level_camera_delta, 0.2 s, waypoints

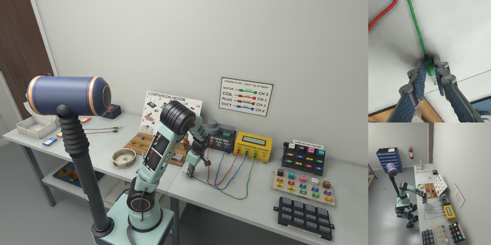R 35 886 893, -18 98 12, -55 0 -84, 17. Base. Camera 909, 0 53 85, 100 0 0

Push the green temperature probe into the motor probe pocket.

R500501501500500500484 B500500500
